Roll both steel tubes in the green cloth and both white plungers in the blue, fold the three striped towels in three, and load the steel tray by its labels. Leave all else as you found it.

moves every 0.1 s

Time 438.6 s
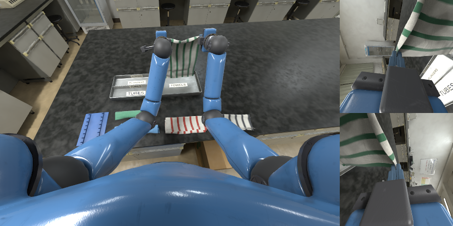C560 R546584425492531595497405531003e552622313 L488584420492531595502595470003e471620310 E500560

hold
hold
hold
hold
R501497492 L501497492
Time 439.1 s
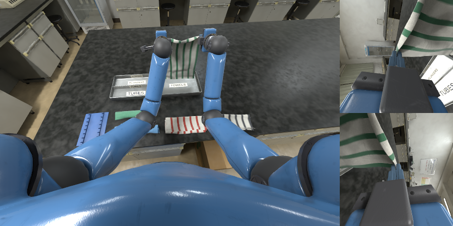C560 R546584425492531595497405531003e552622313 L488584420492531595502595469003e471620310 E500560

R501494484 L501494483
R502492477 L502492477
R502492473 L502492473
R503493470 L502493470
R503493469 L503493469
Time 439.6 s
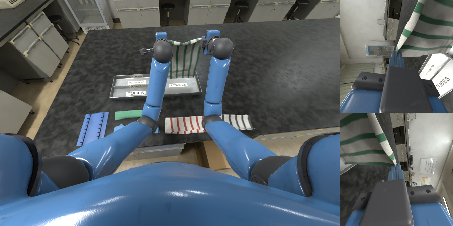C560 R547580413492530595497405530003e552626309 L489580408492530595502595470003e473624306 E500560

R502495469 L503495469
R502496468 L503497468
R503498467 L502498467
R503499465 L503499465
R503500462 L503501462
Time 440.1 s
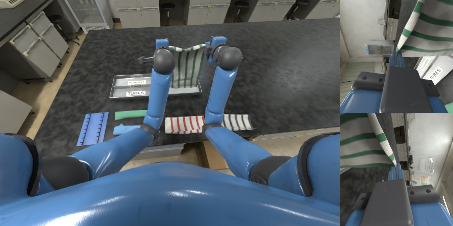C560 R548579395492531595497405530003e553632302 L491579390492530595502595470003e475629298 E500560

R503501459 L504501459
R504502459 L504501459
R504503461 L503503461
R503503467 L503504467
R502505474499500500500 L502505474
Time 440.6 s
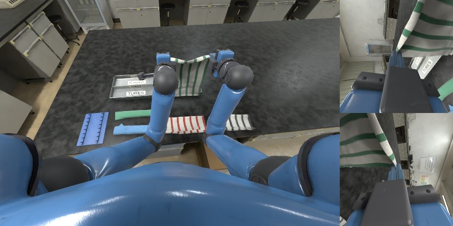C560 R550580374492530595497405530003e554638293 L493580369492530595502595470003e477635287 E500560

R501512484498500500500 L501511483498500500500
R500519492497500500500 L501518491497500499500
R500527496495500500500 L501528496495500499500
R500533500493500500500 L500534500493500500500
R499532509493500499500 L499531510493500500500
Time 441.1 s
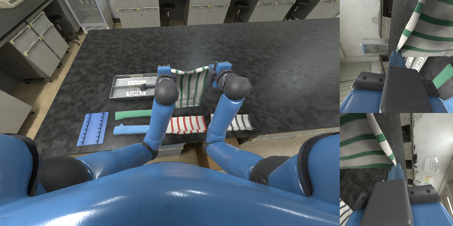C560 R550592369492538592497407538003e554643283 L493592364492537592503593463003e473640280 E500560

R498527519494500499500 L498527520494500499500
R498524527495500499500 L497524527494500499500
R498522530495500500500 L497523530495500500500
R498521528495500500500 L498521528495500499500
R498520524495500500500 L499520524495500499500
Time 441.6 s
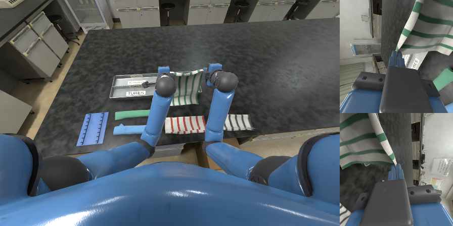C560 R549606382493548588496412548003e554643284 L492606377492547588504588453003e469640283 E500560

R498519522496500499500 L498519522496501500500
R498520522496500499500 L498520522496501500500
R498520523495500500500 L498520523495500499500
R498519522495500500500 L498519522495500499500
R498517519496500500500 L498517520496500500500
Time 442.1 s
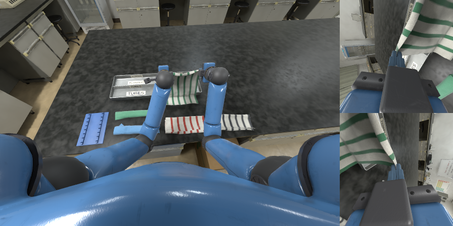C560 R548617395493555583496417555003e553640289 L491617390493555583504583445003e468638288 E500560

R498514517497500500500 L498515517497500500500
R499511513498500500500 L499510513498500500500
R499508509498500499500 L499507509498500500500
R499504505 L499504504
L500501501
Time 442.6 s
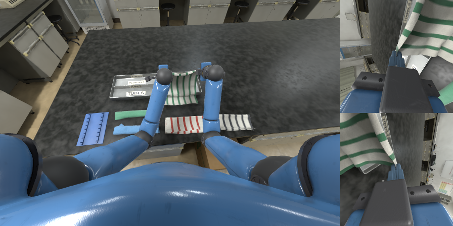C560 R547622402493559581495419559003e553639292 L490622397493559581504581442003e467636292 E500560

hold
hold
hold
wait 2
R500504505499500500500 L499504505499500500500
R500508511 L499509511
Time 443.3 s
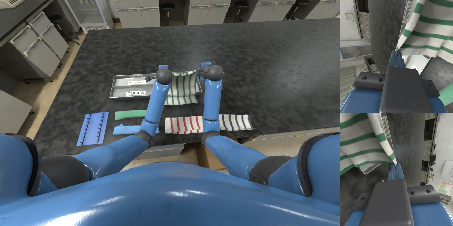C560 R547623403493559580495419559003e553638293 L490623398493559581504581441003e467636292 E500560

R499511515499500500500 L499512515499500499500
R498514517499500500500 L499513517499500499500
R498514518499500500500 L498514518499500500500
R498514519499500500500 L498515519499500500500
R498515520499500500500 L498515520499500500500
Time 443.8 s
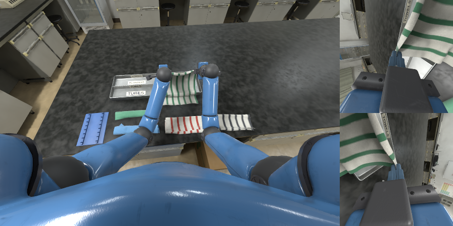C560 R547631412493561579495421561003e552636297 L490631407493561579505580440003e467634296 E500560

R498515520499500500500 L498514521499500500500
R499514519 L498514520
R499513519 L499513519
R498512519 L499512518
R498511519501500500500 L498511518
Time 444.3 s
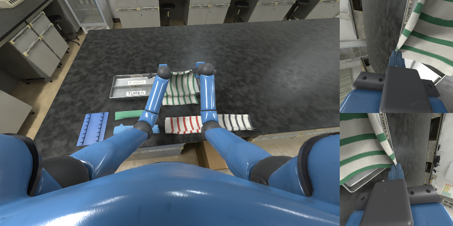C560 R546639423493562578495421561003e552632303 L489638418493561579505579439003e466630302 E500560

R499511519 L498511519501500500500
R499511520502500500500 L498512520502500500500
R498511520502500500500 L498511520503501500500
R498510520503500500500 L498510520
R498509518 L498509518502500500500
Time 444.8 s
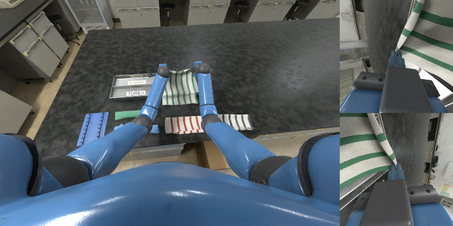C560 R545645434493559581495419559003e552626309 L488645429494559581504581441003e466625307 E500560

R499508516502500500500 L499508516503500500500
R499506512502500500500 L499506512
R499504509502500501500 L499504509502500500500
L500502505
R500500501
